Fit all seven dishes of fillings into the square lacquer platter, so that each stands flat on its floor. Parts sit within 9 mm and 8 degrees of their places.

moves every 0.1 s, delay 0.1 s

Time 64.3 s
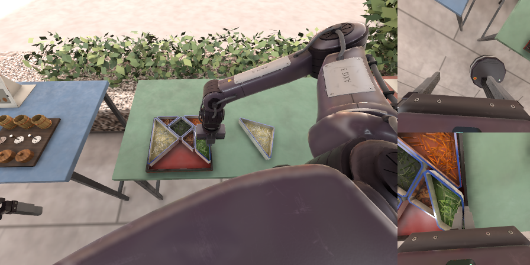C558 R514657333500600500600500502003e577548332 L384613254500600500590500543110e391508188 E475558

R501510499
R501505499
R501501499
hold
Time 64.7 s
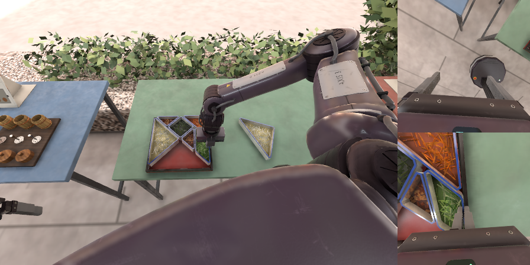C558 R514661333500600500600500503003e576550333 L384613254500600500590500543110e391508188 E475558

hold
R501501499500500500511
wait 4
R500499500
R500492500
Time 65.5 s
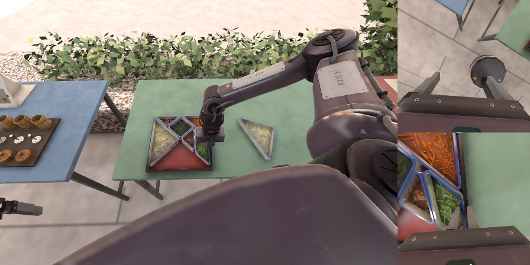C558 R514662333500600500600500503014e575550333 L384613254500600500590500543110e391509188 E475558

R500479500
R505471500500499500500
R512470501500496500500e516483493
R520477504500494500510e521485490
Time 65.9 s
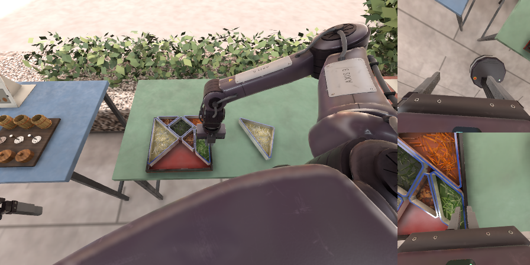C558 R515654333500600500600500503014e579547331 L385613254500600500590500543110e391509188 E475558

R530489507500493500500e527496486
R538498509500492500500e535505481
R544500510500491500500e538508476
R546500510500491499500
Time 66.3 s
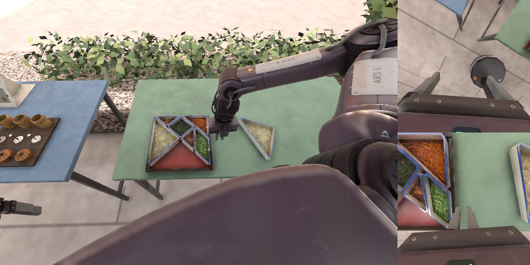C558 R527648336500600500599500514014e591544325 L384613254500600500590500543110e392508188 E475558

R546500510500492499500
R546500510500492500500
R546500510500491500500
R544504510500491500500
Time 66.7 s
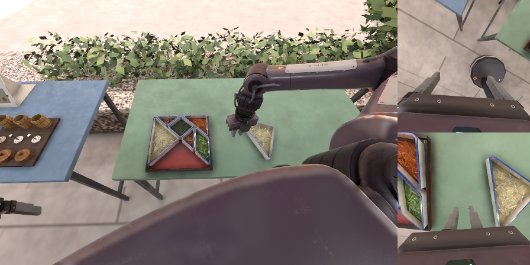C558 R544647340500600500597500525024e607546313 L384613254500600500590500543110e391508188 E475558

R540510509500492500500
R533514507500492500500
R525514505501493499500
R516510503501495499500
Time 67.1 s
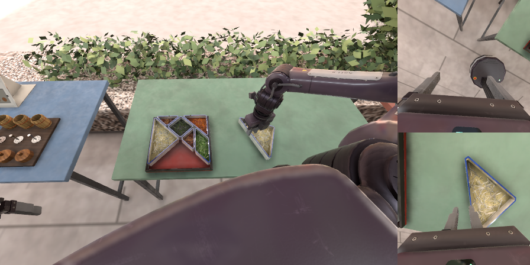C558 R564651345499600500592501539024e614549303 L384613254500600500590500543110e391508188 E475558

R507504501
hold
hold
hold
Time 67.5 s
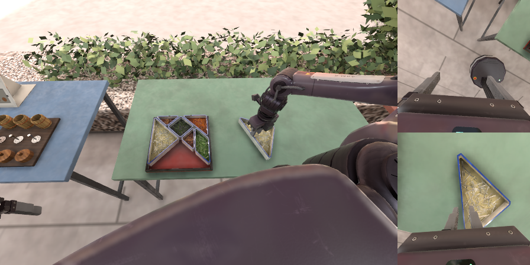C558 R568654346500600500590500543024e615550302 L384613254500600500590500543110e391508188 E475558

hold
R499510498
R499520498
R500521498
R500516499
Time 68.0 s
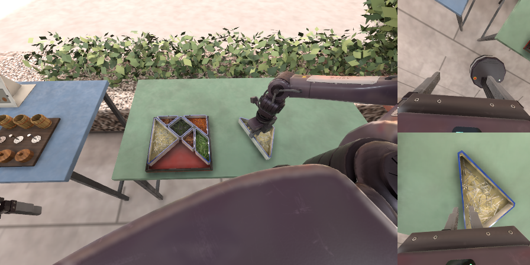C558 R568659346500600500590500543024e614550304 L384613254500600500590500543110e391508188 E475558

R500508499
hold
hold
R501500499500500500476
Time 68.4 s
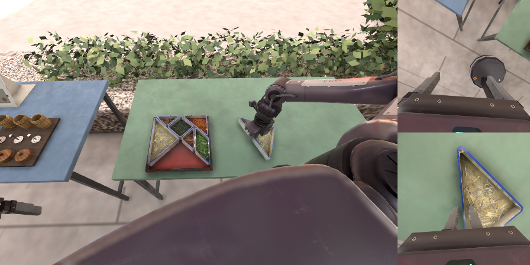C558 R567663346500600500590500543024e612550306 L384613254500600500590500543110e391508188 E475558

hold
hold
R500499499
hold
hold
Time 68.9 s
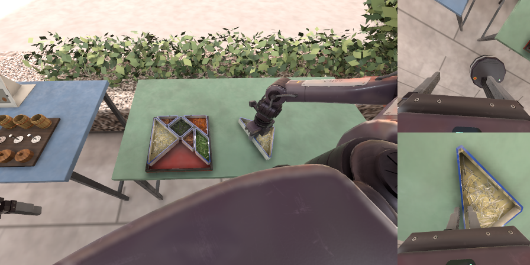C558 R568663346500600500590500543011e612550306 L384613254500600500590500543110e391508188 E475558

hold
hold
R500487500
R499474499
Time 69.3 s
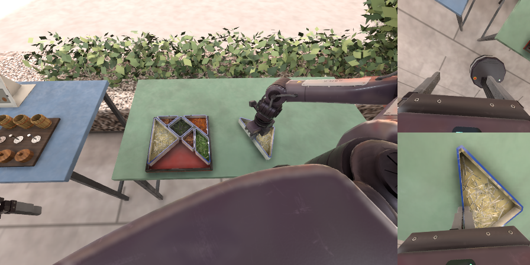C558 R568663346500600500590500543003e612550305 L384613254500600500590500543110e391508188 E475558

R493466497500496500500
R485465492500491500500
R474470488500487500500
R465479485500485500500
